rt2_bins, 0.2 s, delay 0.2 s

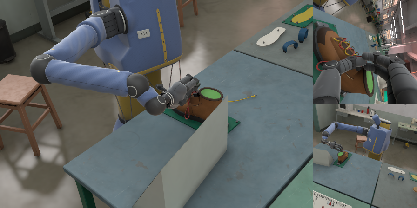R 763 -148 960, -42 86 -30, 18 41 90, 0, tips 0 -8 159, 15 1 159, -15 8 161. Base. Camera 1942 -880 1911, -73 35 -59, 49 87 -9

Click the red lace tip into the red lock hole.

0 128 128 128 128 128 128 254 128 129 128 128 127 128 128 128 128 128 128 128
